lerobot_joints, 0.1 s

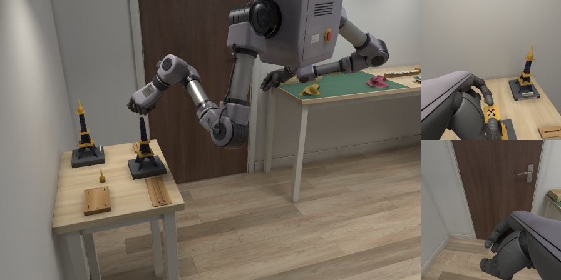R joints -47 48 130 -8 -30 105, 348 -332 192, 37 53 -76, 82 -58 0, 19, tips 15 30 124, 22 63 126, 5 64 126, -11 40 66, -27 38 59. L joints -13 23 136 -8 -94 93, 395 391 249, 43 -20 -88, -27 -96 9, 12, tips 15 -27 108, 22 -63 110, 5 -44 66, -12 -42 59, -28 -39 53. Torso joints 639. Base. Camera -649 1131 700, 62 -66 -41, -73 -68 -1
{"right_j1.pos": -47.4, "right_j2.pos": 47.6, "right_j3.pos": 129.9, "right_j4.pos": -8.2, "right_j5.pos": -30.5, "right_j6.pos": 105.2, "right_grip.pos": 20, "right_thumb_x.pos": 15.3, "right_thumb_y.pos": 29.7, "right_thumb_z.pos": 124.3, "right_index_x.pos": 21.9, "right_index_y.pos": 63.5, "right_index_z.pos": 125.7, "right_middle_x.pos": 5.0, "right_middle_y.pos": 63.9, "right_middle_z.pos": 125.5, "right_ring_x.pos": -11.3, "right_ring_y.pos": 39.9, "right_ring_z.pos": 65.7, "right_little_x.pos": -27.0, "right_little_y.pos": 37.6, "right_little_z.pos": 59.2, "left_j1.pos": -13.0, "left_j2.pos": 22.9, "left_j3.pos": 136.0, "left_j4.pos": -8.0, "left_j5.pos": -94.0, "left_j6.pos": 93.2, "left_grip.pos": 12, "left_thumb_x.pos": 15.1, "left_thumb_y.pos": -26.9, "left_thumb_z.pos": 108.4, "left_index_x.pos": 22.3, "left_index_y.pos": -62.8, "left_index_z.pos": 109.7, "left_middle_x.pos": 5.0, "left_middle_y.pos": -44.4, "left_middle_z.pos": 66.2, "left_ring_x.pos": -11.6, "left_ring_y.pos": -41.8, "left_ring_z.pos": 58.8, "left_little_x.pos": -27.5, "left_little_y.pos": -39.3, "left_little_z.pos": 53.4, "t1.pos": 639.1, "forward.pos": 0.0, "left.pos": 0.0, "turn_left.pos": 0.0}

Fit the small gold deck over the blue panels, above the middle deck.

{"right_j1.pos": -47.4, "right_j2.pos": 47.7, "right_j3.pos": 129.9, "right_j4.pos": -8.3, "right_j5.pos": -30.5, "right_j6.pos": 105.3, "right_grip.pos": 20, "right_thumb_x.pos": 15.5, "right_thumb_y.pos": 29.6, "right_thumb_z.pos": 123.8, "right_index_x.pos": 21.7, "right_index_y.pos": 63.2, "right_index_z.pos": 125.8, "right_middle_x.pos": 5.0, "right_middle_y.pos": 64.5, "right_middle_z.pos": 125.1, "right_ring_x.pos": -11.4, "right_ring_y.pos": 39.8, "right_ring_z.pos": 65.3, "right_little_x.pos": -27.4, "right_little_y.pos": 38.1, "right_little_z.pos": 59.1, "left_j1.pos": -12.0, "left_j2.pos": 25.1, "left_j3.pos": 135.3, "left_j4.pos": -4.9, "left_j5.pos": -93.9, "left_j6.pos": 93.3, "left_grip.pos": 0, "left_thumb_x.pos": 16.1, "left_thumb_y.pos": -30.4, "left_thumb_z.pos": 107.4, "left_index_x.pos": 21.3, "left_index_y.pos": -58.8, "left_index_z.pos": 107.7, "left_middle_x.pos": 5.0, "left_middle_y.pos": -44.0, "left_middle_z.pos": 65.3, "left_ring_x.pos": -11.6, "left_ring_y.pos": -41.4, "left_ring_z.pos": 58.0, "left_little_x.pos": -27.5, "left_little_y.pos": -39.3, "left_little_z.pos": 52.3, "t1.pos": 639.1, "forward.pos": 0.2, "left.pos": -0.2, "turn_left.pos": 0.0}
